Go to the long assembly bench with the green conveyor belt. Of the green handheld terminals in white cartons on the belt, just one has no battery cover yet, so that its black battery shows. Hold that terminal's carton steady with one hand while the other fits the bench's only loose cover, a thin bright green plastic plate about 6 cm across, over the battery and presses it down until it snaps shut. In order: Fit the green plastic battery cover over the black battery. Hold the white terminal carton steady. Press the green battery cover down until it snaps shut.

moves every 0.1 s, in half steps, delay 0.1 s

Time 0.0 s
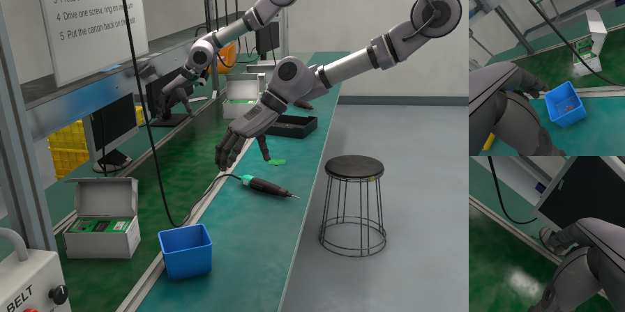C521 R445605629500600500404500527096t515488623i526605624m505606625r484606622l460602603e538513632 L500601506491599505594507533096t515512623i526395624m505394625r484394622l460398603e602524501

hold
Lm500502500
Lm500519499r501511501l500502501
Lm500544485r504542494l505524507
Lm500556462r505563467l511553495
Li500501500m500542456r504552447l512561467
Lm500519468r501523457l507539453
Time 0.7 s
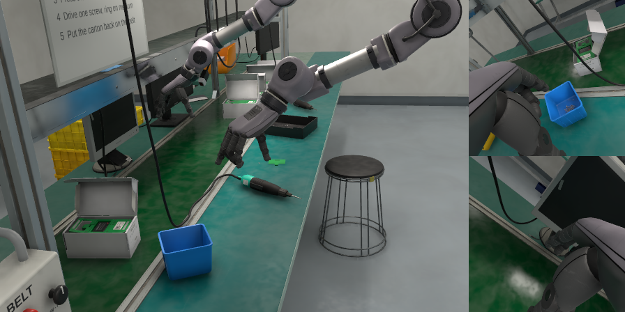C521 R445605629500600500404500527096t515488623i526605624m505606625r484606622l460602603e538513632 L500600506491599505594507533073t515512623i526395625m505452592r489457592l471451598e602524501

Lr500504478l502511465
Li500499500m500501494r500501493l499498485
Lm500500495r500500495l500499494
hold
Rr501490501l500498501 Lr500499498
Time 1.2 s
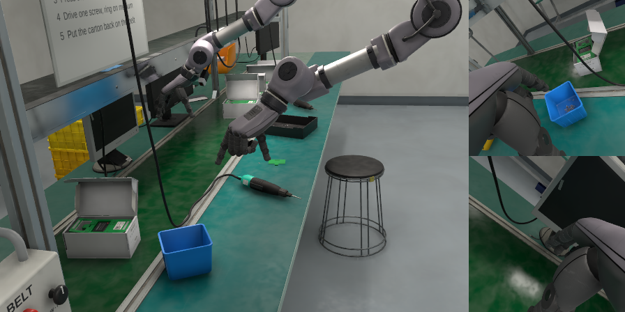C521 R445605629500600500404500527096t515488623i526605624m505606625r484606622l460602603e538513632 L500600506491599505594507533072t515512623i526395624m505457575r489460567l473462561e602524501

Rr504458494l505476507
Rr505437467l511447495
Rr504448447l512439467
Rr501476456l507461453
Rr500496478l502489465
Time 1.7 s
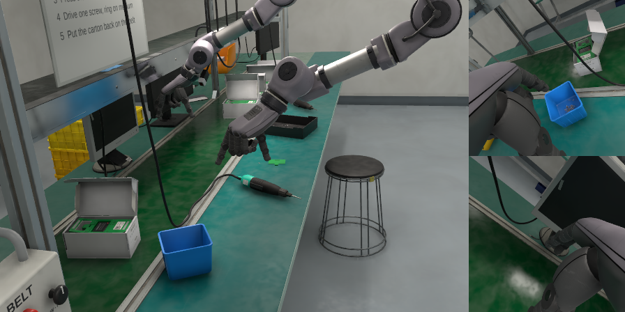C521 R445605629500600500404500527096t515488623i526605624m505606625r489540575l473537577e538513632 L500601506491599505594507533071t515512623i526395625m505457574r489460566l473462560e602524501

Rr500499493l499502485
Rr500500495l500501494 Li500501500
R500504502503498506500 L497500505500504502500t500497501i500504501
R503510506508496515500r500501498 L489500510503512506500t500493501i499507501
R507516509512492526500 L483498519506518511500t500490501i499509501
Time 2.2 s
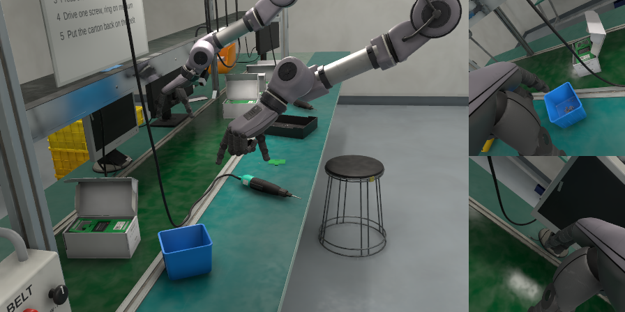C521 R445606630496600502404495526096t515488623i526605624m505606625r489540566l473538560e540515632 L499601507490599506595508529066t515509624i525399625m505457574r489460566l473462560e602524501

R511514506513490534500 L477496524508524515500t500489500i499510500
R515508506512490539500 L476492526509524517500t500490498i499510497
R519500503508490541500 L475490524509522519500t500489493i499510492
R523494503506490540500 L478488526511518519500t500489489i499510489
R525488506506492538500 L480486525511516517500t500490486i500507491
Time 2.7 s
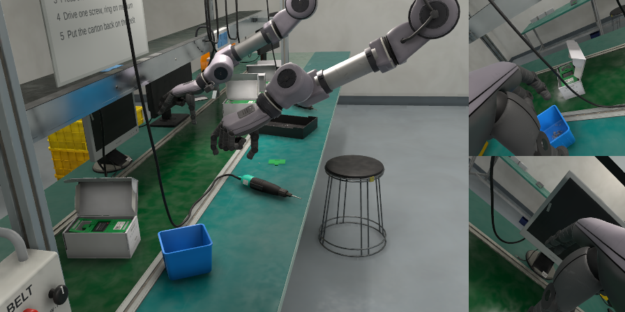C521 R448607631464593510409462516096t515488623i526605624m505606625r489540566l473538560e555525630 L493599514477596516597521512039t515491618i524417618m505457574r489460566l473462560e600525499

R529482506506492538500 L479484523513516518500t500496493i500504493
R535478505508490537500 L481482523513516518500t500498497i500501498
R543470505510488537500 L482482525513514518500t500497501i500504498m500500499r500500499l500500499
R548458511512486541500 L478480530513514518500t500499498i500501498m500500501
R550442512515480544500 L476478530513514520500t500498500i500502500m500499500
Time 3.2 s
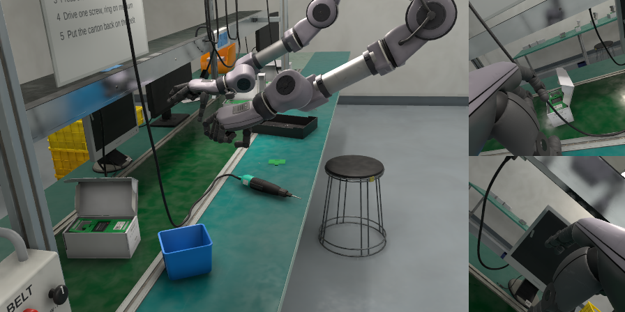C521 R455601633438577512423437505096t515488623i526605624m505606625r489540566l473538560e568531630 L488594520467590528594534503030t515485611i524423612m505457574r489460566l473462559e598525498

R550428511515474546500 L478476528513512520500t500495499i500504499m500500498r500500498l500500498
R546414509517466544500 L476478526511510521500t500501500i500499500m500499500r500500501l500500501
R542404510520460539500 L475480522507508521500t500499499i500501499m500501500r500500501l500500501
R537400506523454533500 L472482518503506522500t500497497i500503497m500500498r500500498l500500499
R533398507524450527500 L472484514500504524500i500505497m500500497
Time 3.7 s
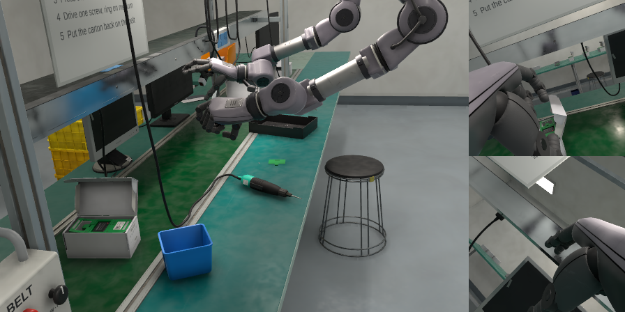C521 R467576634411546497456414472096t515488623i526605624m505606625r489540566l473538560e589535636 L480588527453579540585552498026t516482609i523425610m505457573r489460565l473462559e594528500

R529402506527450516500 L472484512496500527500t500503499i500498499m500500501r500500501l500500501
R529400508532450509500 L469484511492496529500l500500502
R529404508533456503500 L471486510490492528500
R526416508532464497500 L475488506491490524500
R521434507527474494500 L480490503493490519500
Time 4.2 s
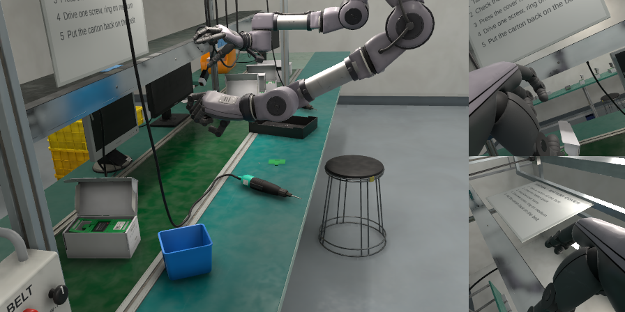C521 R475553635414544474480425437096t515488623i526605624m505606625r489540566l473538560e596533647 L472584530434568534571570497030t515485608i524423609m505457574r489460566l473462560e590530507

R517444507523480494500 L482492501492490515500
R511466506516488496500 L488494502495492509500
R505482503
L500500500498498502500
hold
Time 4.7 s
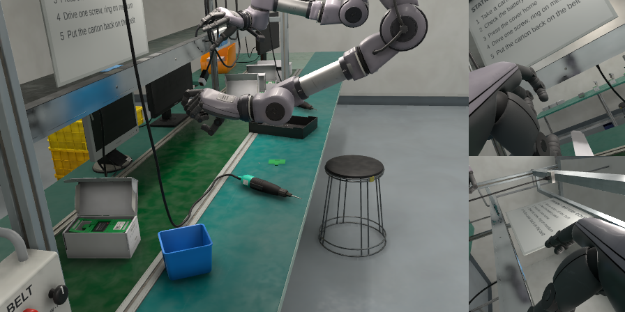C521 R478545636419551471484433427096t515488623i526605624m505606625r489540566l473538560e597532651 L470582530428563528565576498030t515485608i524423609m505457574r489460566l473462560e589531510

L500500500500500500500
hold
hold
R500504500 L502504500
R500510500e500510500 L500512500e500510500
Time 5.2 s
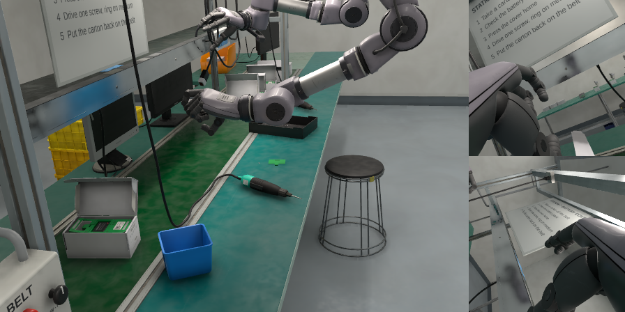C521 R478545636419550471484433427096t515488623i526605624m505606625r489540566l473538560e597532651 L470582530428563528565576498030t515485608i524423609m505457574r489460566l473462560e589531509

R500522500e500522500 L500522500e500522500
R500532500e500536500 L500532500e502536500
R500542500e500542500 L500540500e502542500
R500550500e500546500 L500552500e498546502
R500556500e500546498 L500558500e494548503
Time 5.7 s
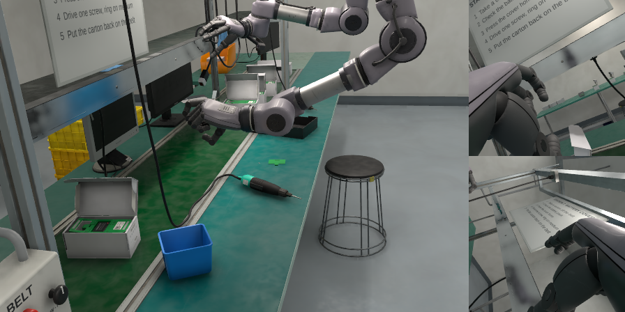C521 R478553636419550471484433427096t515488623i526605624m505606625r489540566l473538560e597538651 L470590530428563528565576498030t515485608i524423609m505457574r489460566l473462560e589537509

R500550500e500544500 L500550500e496546503
R500550500e500544500 L500546500e498544500
R500544500e500544500 L500542500e500544500
R500544500e500544500 L500544500e500544500
R500544500e500544500 L500544500e500544500
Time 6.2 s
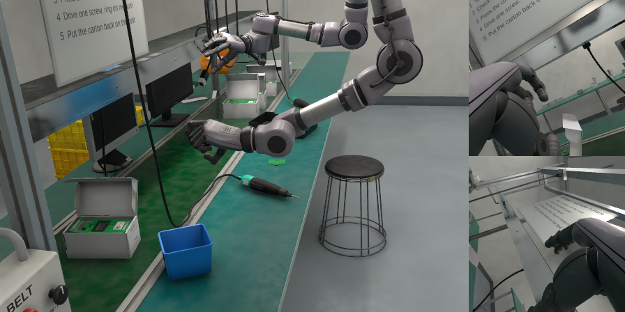C521 R478567636419550471484433427096t515488623i526605624m505606625r489540566l473538560e597552650 L470604530428563528565576498030t515485608i524423609m505457574r489460566l473462560e588551510

R500542500e500542500 L500542500e500542500
R500538500e500542500 L500540500e502542500
R500542500e500544500 L500542500e500544500
R500546500e500544500 L500546500e500544500
R500542500e500542500 L500542500e500542500
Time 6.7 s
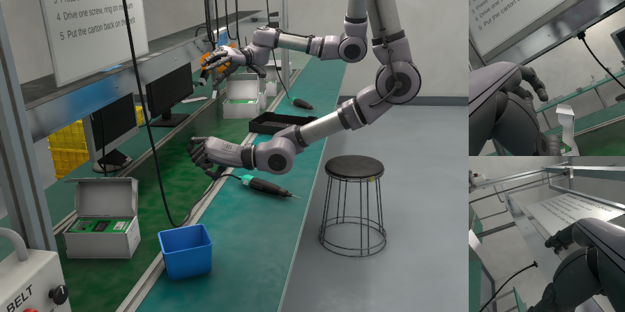C521 R478578636419550471484433427096t515488623i526605624m505606625r489540566l473538560e597563650 L470615530428563528565576498030t515485608i524423609m505457574r489460566l473462560e588562510

R500542500e500544500 L500542500e500544500
R500540500e500542500 L500540500e502542500
R500544502e500544500 L500542500e500544500
R500542500e500544500 L500542500e500544500
R500544500e500544500 L500544500e500544500
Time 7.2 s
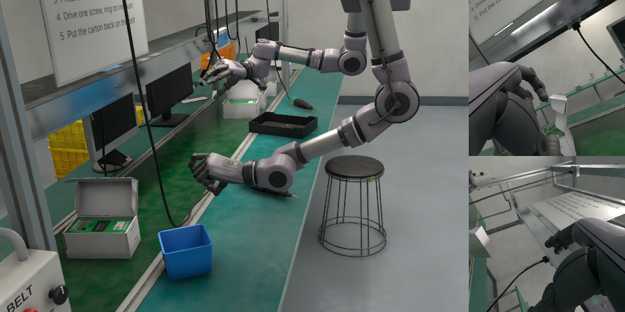C521 R478588636419550471484433427096t515488623i526605624m505606625r489540566l473538560e597574650 L470626530428563528565576498030t515485608i524423609m505457574r489460566l473462560e588573510

R500546500e500544500 L500546500e500544500
R500544500e500544500 L500542500e500544500
R500538500e502546500 L500538500e504544499
R500526500e502540502 L500528500e508538497
R500516500e502526502 L500518500e504524497
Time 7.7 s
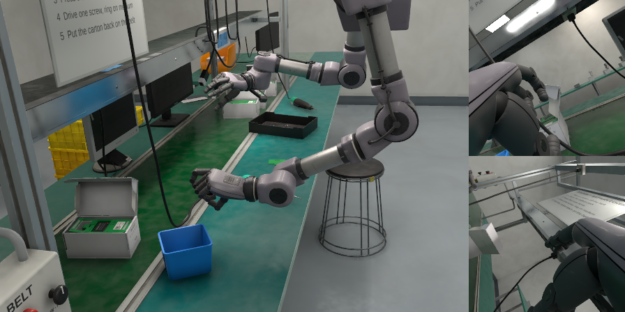C521 R478598636419550471484433427096t515488623i526605624m505606625r489540566l473538560e597585651 L470636530428563528565576498030t515485608i524423609m505457574r489460566l473462560e589584510

R500506500
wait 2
R500502500
hold
L500500500 B499499499
B497493493
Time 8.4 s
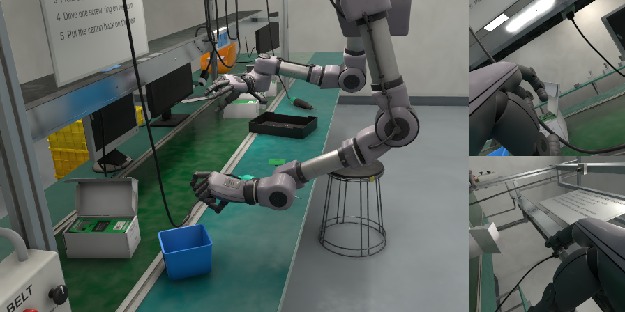C521 R478599636419550471484433427096t515488623i526605624m505606625r489540566l473538560e597586651 L470636530428563528565576498030t515485608i524423609m505457574r489460566l473462560e589585510

B493483483
B488471472
B483461463
B479452454
B476447448
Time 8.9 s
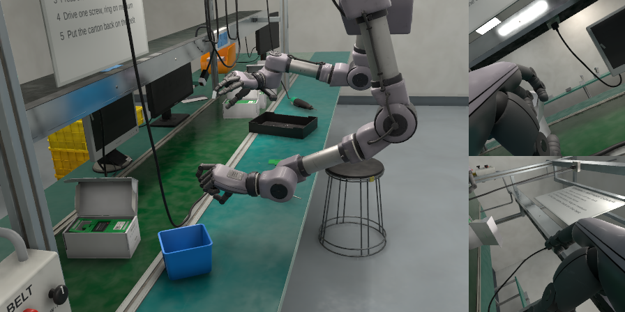C521 R492599656416550478478433429096t515488623i526605624m505606625r489540566l473538560e616586662 L475636550430563534565576492030t515485608i524423609m505457574r489460566l473462560e593585522

B473441441
B471439439
B470436437
B470436437
B471438439
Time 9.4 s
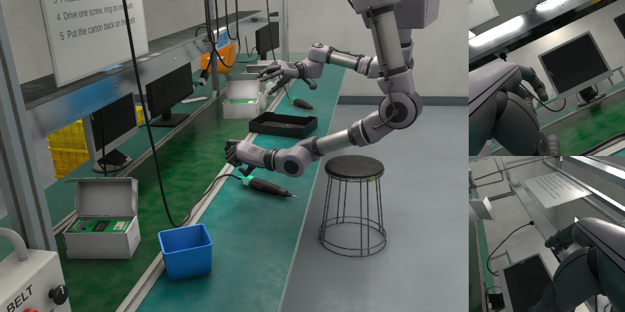C521 R530599695414550494465433434096t515488623i526605624m505606625r489540566l473538560e650586677 L494636595438563546562576480030t515485608i524423609m505457574r489460566l473462560e604585543

B473442442
B475446446
B479454454
B483462464
B488472473
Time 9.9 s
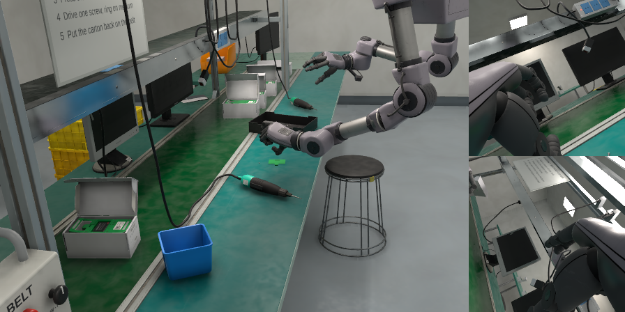C521 R582599729415551513452433443096t515488623i526605624m505606625r489540566l473538560e697586686 L525637639449563558557576468030t515485608i524423609m505457574r489460566l473462560e622585566

B492482482
hold
hold
hold
hold
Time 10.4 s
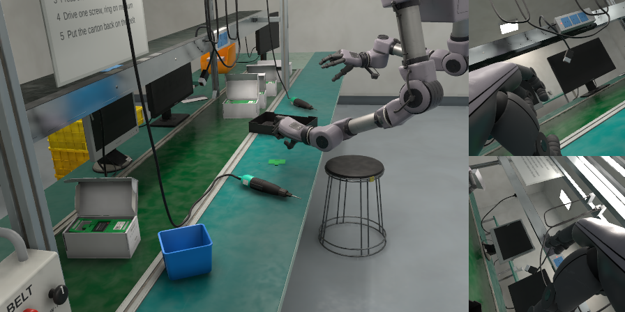C521 R593599734415550516450433445096t515488623i526605624m505606625r489540566l473538560e703586686 L532636647451563560555576465030t515485608i524423609m505457574r489460566l473462560e625585569

hold
hold
hold
L496502501510492497500
L490506503522482492500
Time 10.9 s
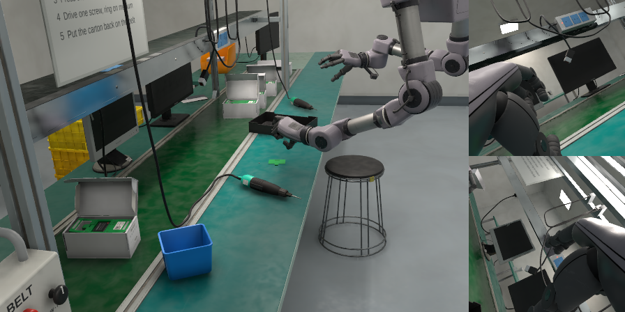C521 R593599734415550516450433445096t515488623i526605624m505606625r489540566l473538560e703586687 L532636647451563561555576466030t515485608i524423609m505457574r489460566l473462560e625585569

L485510504532472489500
L481512505537464488500
L480516501538458487500
L480516501537456485500
L480516501534454485500
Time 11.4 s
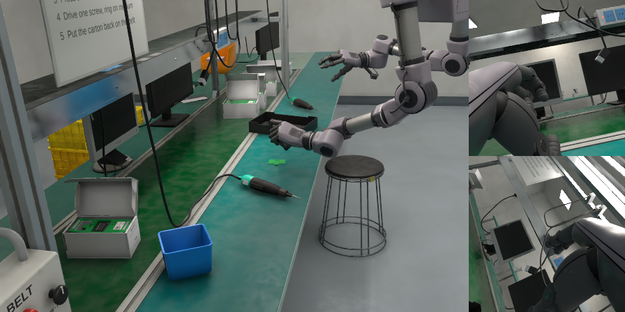C521 R593599734415550517450433445096t515488623i526605624m505606625r489540566l473538560e703586687 L527639647439549562567574506030t515485608i524423609m505457574r489460566l473462560e624588580

L480516501533452483500
L483516501530452483500
L483518501529452482500
L484518503525450480500
L485516504522450477500
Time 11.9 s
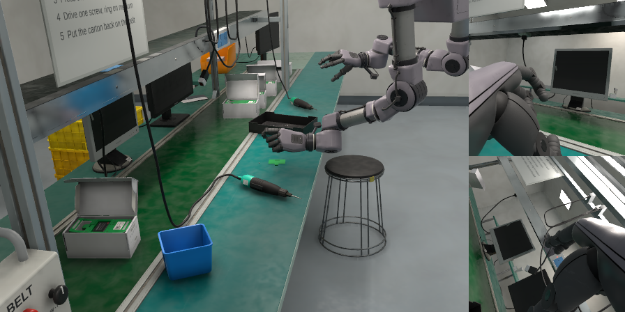C521 R593599734415550517450433445096t515488623i526605624m505606625r489540566l473538560e703586687 L522643646423544546564556553030t515485608i524423609m505457574r489460566l473462560e621589593

L489516506521450475500
L491518508520450474500
L493516511517452470500
L496514514515454467500
L503514516512454461500
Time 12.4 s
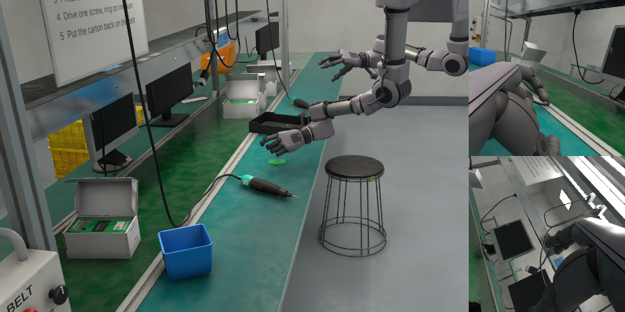C521 R593599734415550517450433445096t515488623i526605624m505606625r489540566l473538560e703586687 L520648647420556520543531585030t515485608i524423609m505457574r489460566l473462560e613588605

L507514518511458460500
L512512518510462456500
L515512519509464454500
L521510519508468450500
L524510519505472447500
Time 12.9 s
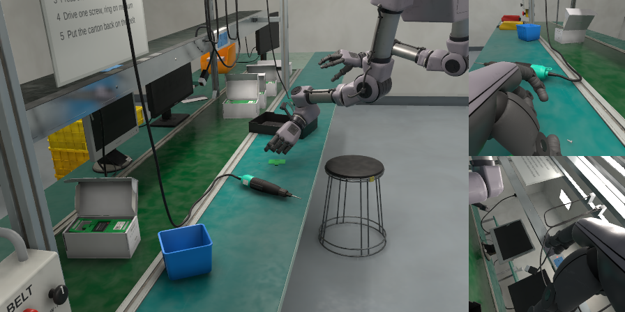C521 R593599734415550516450433445096t515488623i526605624m505606625r489540566l473538560e703586687 L524652651442581501517511598030t515485608i524423609m505457574r489460566l473462560e599585615

L527506514504478445500
L529502513506480444500
L528498509505484449500
L523496507505488455500
L519496505504492463500
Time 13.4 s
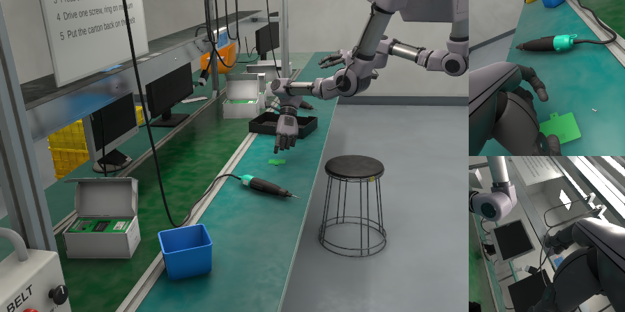C521 R593599734415550516450433445096t515488623i526605624m505606625r489540566l473538560e703586687 L533654655484599499503502600030t515485608i524423609m505457574r489460566l473462560e586581618

L515494503504494473500
L507496499501498486500
L502498499501500494500
hold
hold
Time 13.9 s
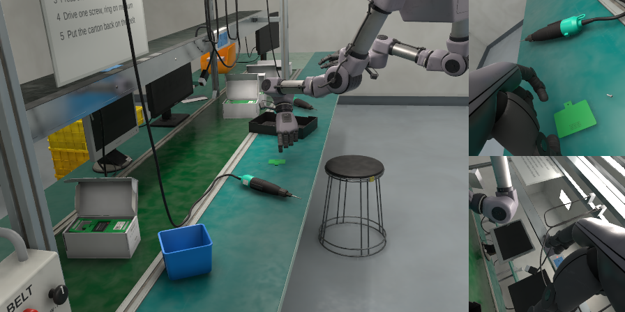C521 R593599734415550516450433445096t515488623i526605624m505606625r489540566l473538560e703586687 L536653656500600500500500600030t515485608i524423609m505457574r489460566l473462560e582580618

hold
hold
hold
L499502498
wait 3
L501522494
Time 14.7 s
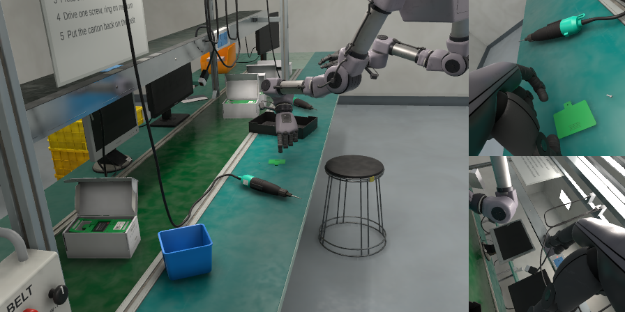C521 R593599734415550516450433445096t515488623i526605624m505606625r489540566l473538560e703586687 L536653655500600500500500600030t515485608i524423609m505457574r489460566l473462560e582580618

L500544490
L500550490
L499540496
L498528501
L500522500
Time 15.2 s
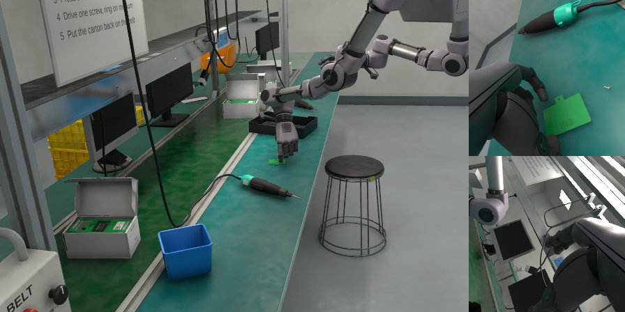C521 R593599734415550516450433445096t515488623i526605624m505606625r489540566l473538560e703586687 L536663654500600500499500600030t515485608i524423609m505457574r489460566l473462560e578578621

L500516500
L500512500
L500506500
Li500499501
Lt501497500i500503501
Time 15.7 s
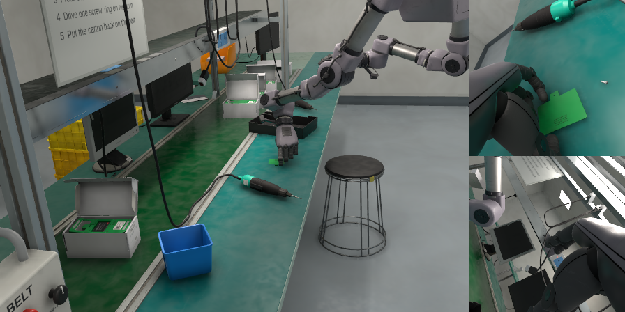C521 R593599734415550516450433445096t515488623i526605624m505606625r489540566l473538560e703586687 L536665654499600500499500600029t515484608i524423609m505457574r489460566l473462560e577577622

Lt501495500i500505501
hold
Lt500495501
Li500504501
Li500504501
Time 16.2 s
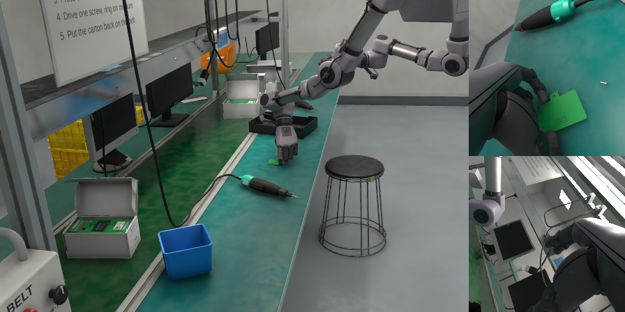C521 R593599734415550516450433445096t515488623i526605624m505606625r489540566l473538560e703586687 L536665654499600500499500600022t516479608i523427609m505457574r489460566l473462560e577577622

Lt500501500i500501500
Lt500498499i500503499m500500498r500500498l500500498
Lm500500497r500500497
Lt501496500i500504500m500500497l500500497
Lm500500497r500500497
Lm500500497r500500497l500500498
